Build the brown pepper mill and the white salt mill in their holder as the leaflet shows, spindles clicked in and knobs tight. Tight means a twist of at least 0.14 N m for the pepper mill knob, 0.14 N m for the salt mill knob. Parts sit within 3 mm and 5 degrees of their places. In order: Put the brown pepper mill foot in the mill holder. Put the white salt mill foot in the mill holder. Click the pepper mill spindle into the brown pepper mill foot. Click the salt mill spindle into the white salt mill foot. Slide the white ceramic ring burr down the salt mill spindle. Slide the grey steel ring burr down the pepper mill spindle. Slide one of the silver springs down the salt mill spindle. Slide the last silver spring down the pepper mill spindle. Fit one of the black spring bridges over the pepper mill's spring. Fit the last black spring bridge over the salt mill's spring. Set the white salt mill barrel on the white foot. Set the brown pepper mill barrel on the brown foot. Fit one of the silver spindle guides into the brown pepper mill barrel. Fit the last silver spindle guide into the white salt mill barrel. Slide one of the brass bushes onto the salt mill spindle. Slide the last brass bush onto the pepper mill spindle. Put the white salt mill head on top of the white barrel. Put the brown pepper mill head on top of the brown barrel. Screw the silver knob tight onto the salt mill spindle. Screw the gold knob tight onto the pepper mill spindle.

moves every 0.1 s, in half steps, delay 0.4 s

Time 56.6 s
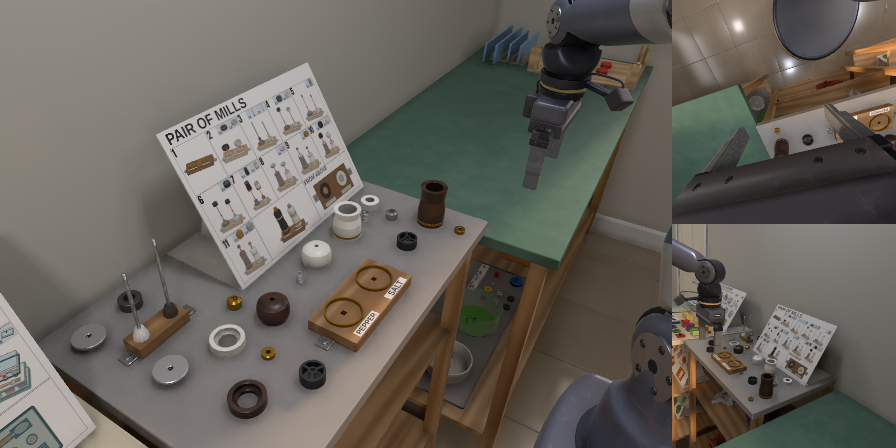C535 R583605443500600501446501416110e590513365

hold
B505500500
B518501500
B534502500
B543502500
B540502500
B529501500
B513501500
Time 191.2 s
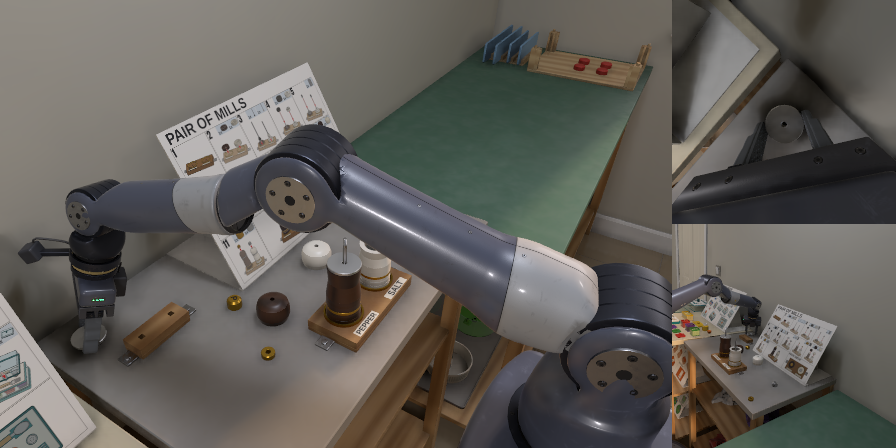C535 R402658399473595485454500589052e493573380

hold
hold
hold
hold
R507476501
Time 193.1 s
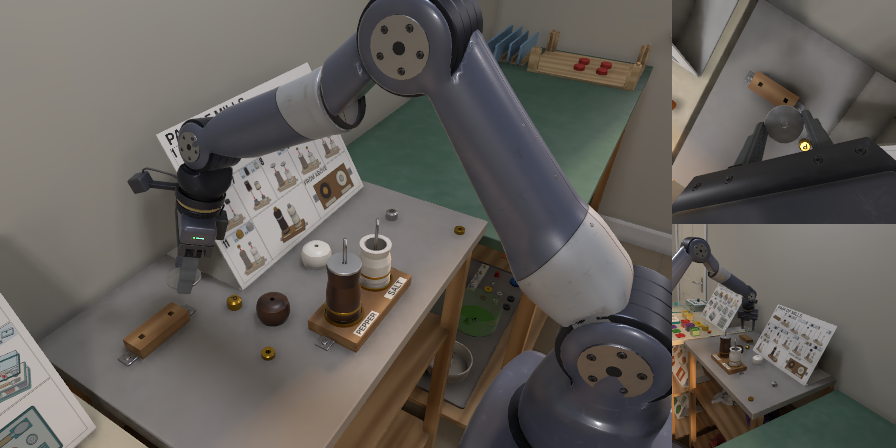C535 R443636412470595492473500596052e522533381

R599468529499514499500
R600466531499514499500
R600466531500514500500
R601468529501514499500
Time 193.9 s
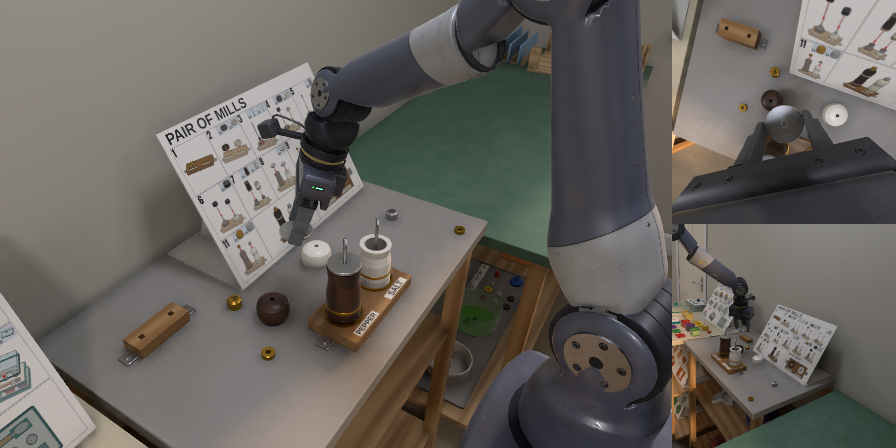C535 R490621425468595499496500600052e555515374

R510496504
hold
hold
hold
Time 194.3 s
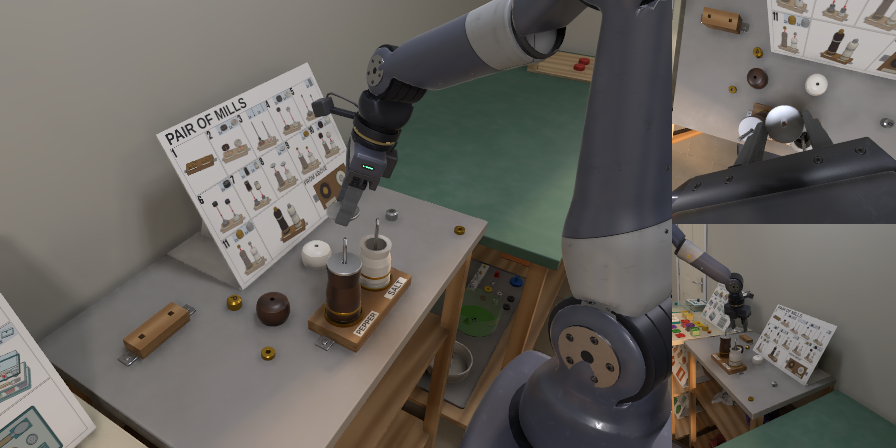C535 R505616430468595501504500600052e562513371

hold
R500500500
R500502500
hold
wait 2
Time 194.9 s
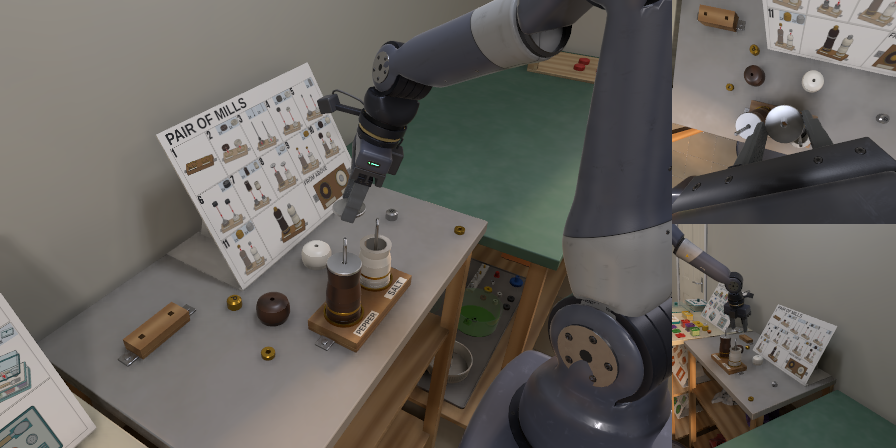C535 R505616430469595501504500600052e562513371

R513498501
R528500505
R544502508
R553504511
R543510510
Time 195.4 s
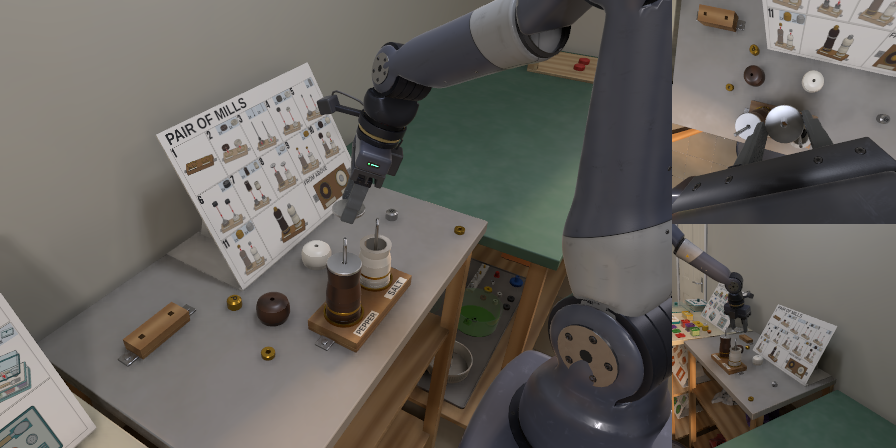C535 R506616430469595501504500600052e562513371

R526514505
R511516502
R504514501
R500512500
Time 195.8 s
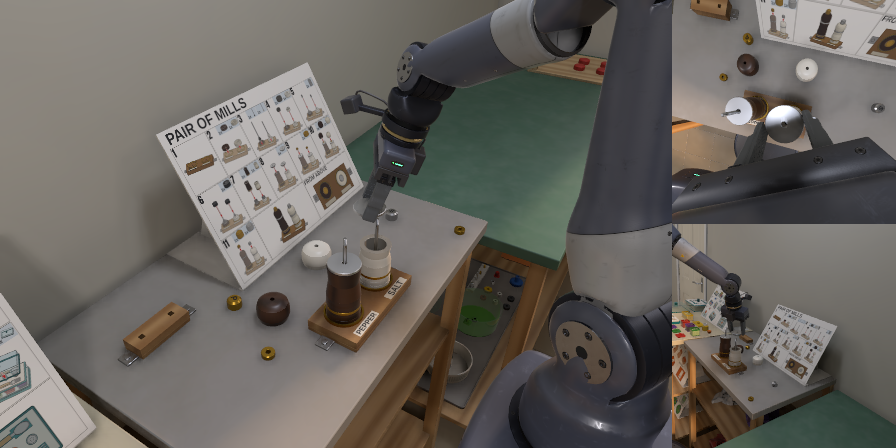C535 R514617432469595501504500600052e564513370

R501508499
hold
R500500500
hold
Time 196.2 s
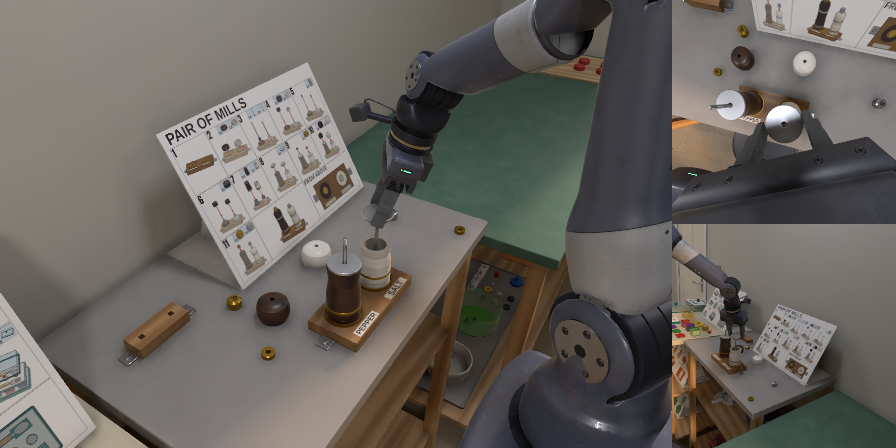C535 R516621432469595501504500600052e564513372

hold
R501512499
R501528499
R500542500
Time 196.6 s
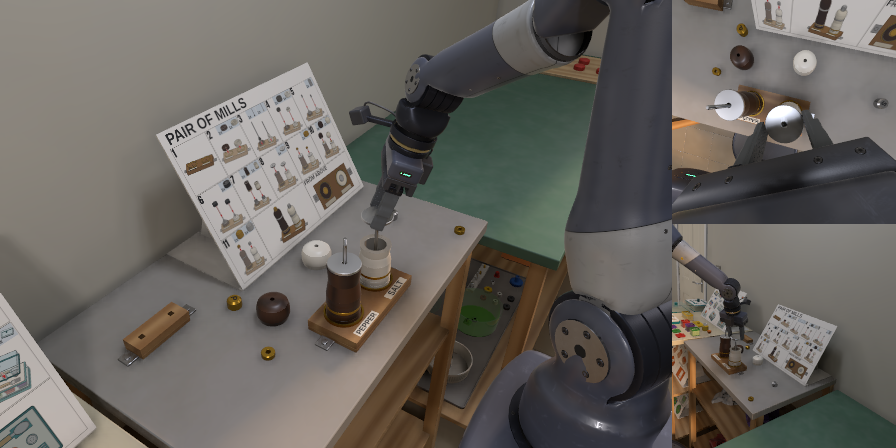C535 R516622432469595501504500600052e564513372

R500546500
R501540499
R501528499
R500518500
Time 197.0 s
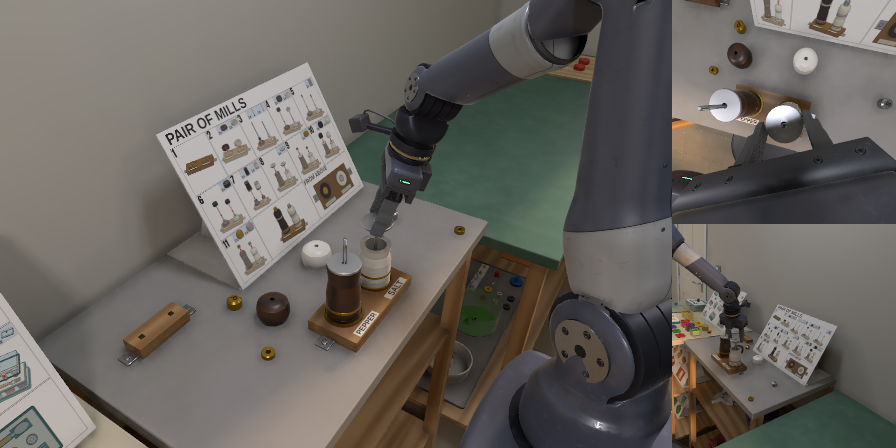C535 R516627432470595501504500600052e562514376

R500510500
R501506499
hold
hold
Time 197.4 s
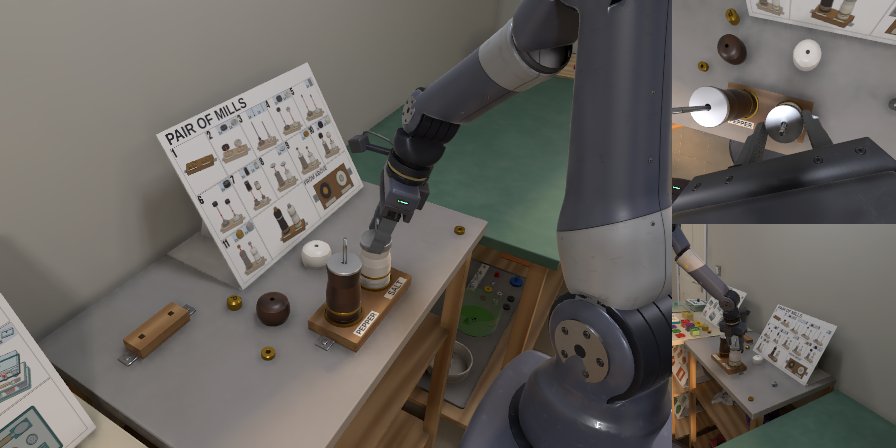C535 R516634432469595501504500600052e560516380

R501500499499500501513
hold
R500500500500500500500
hold
hold
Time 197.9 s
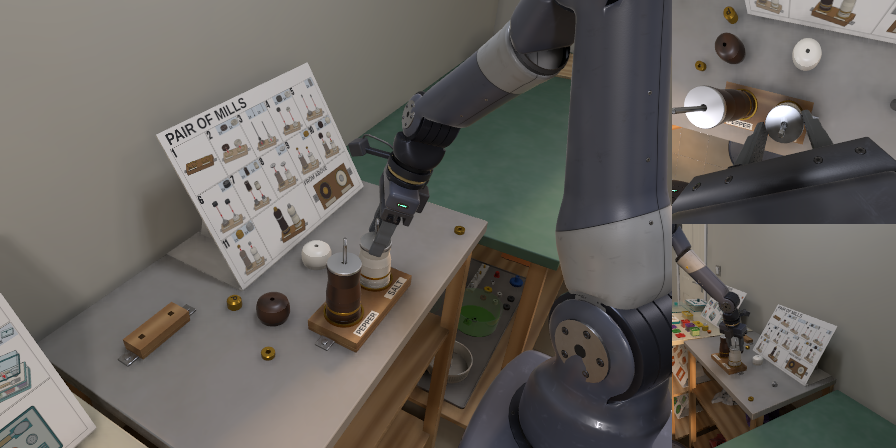C535 R516635432469595502504500600052e560516381

R501492499
R501482499
R512472511500504500500
R528466529500510497472
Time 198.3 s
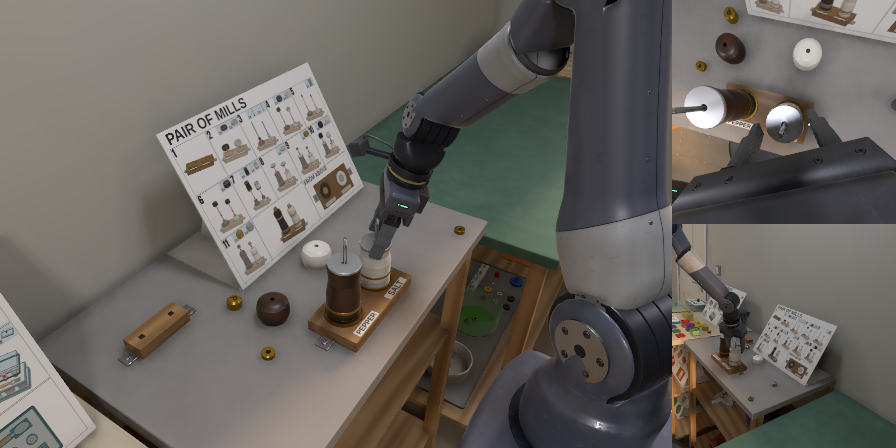C535 R516635432469595501504500600065e560516381

R548480548498516496500
R566506561500522494500
R573526571498524493500
R573532571498524493500
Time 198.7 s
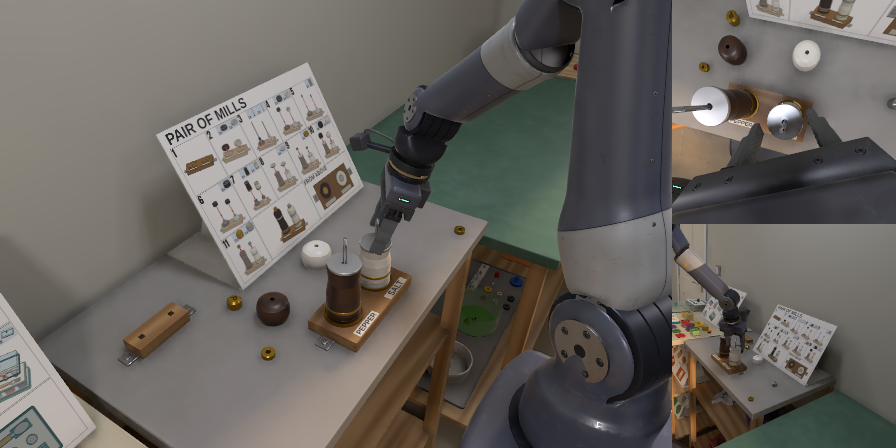C535 R518630434469595502506500600064e562515378

R575536572498524493500
R575536570498524493500
R573536568500524494500
R573534568500524494500
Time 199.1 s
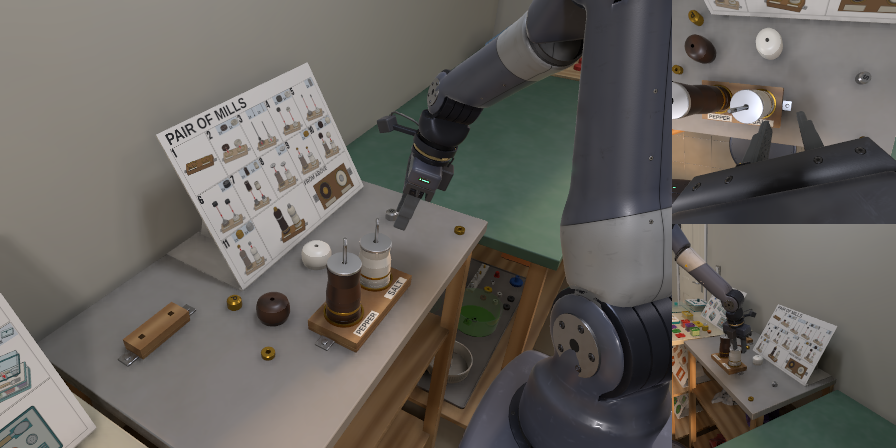C535 R532632447474596505522501598037e565518387

R573538568498524493500
R570542566498524493500
R556544552500518494500
R535544533500512497500
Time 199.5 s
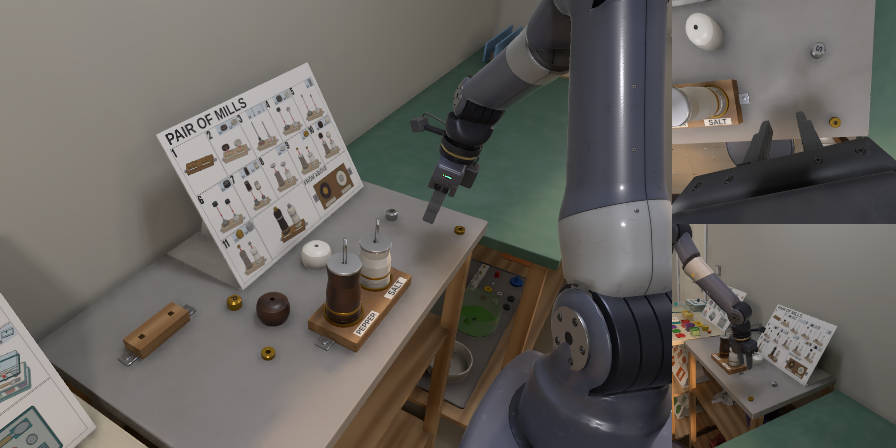C535 R548640463479597508539501592037e569524400

R516532515500506497500
R504514504
hold
hold
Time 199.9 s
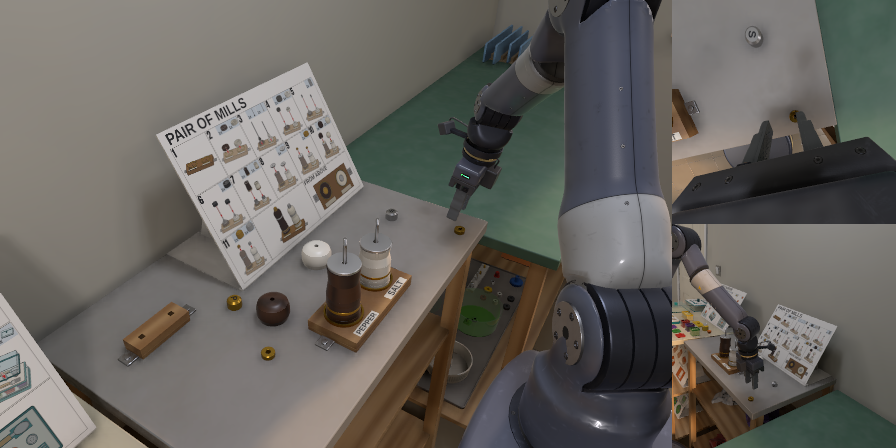C535 R562649475484598509553501585037e573533411

hold
hold
hold
R500498497
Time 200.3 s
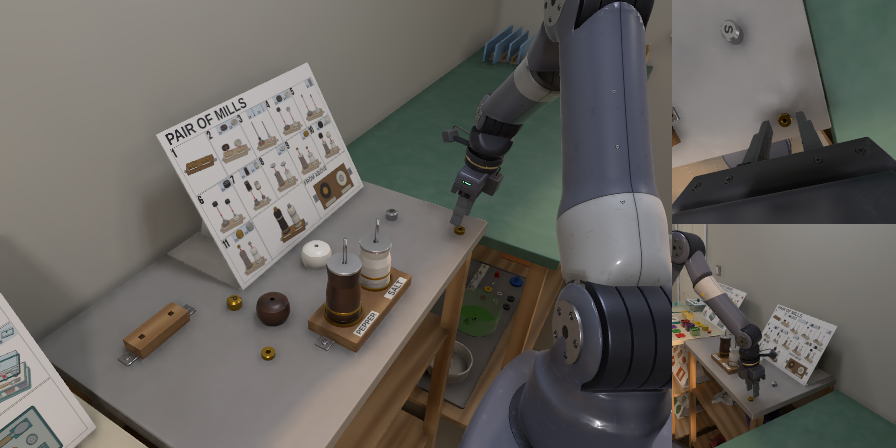C535 R563652476485598509554500584037e573534412

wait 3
R503508497
R504520496
R504528496
R501528496
R500520497
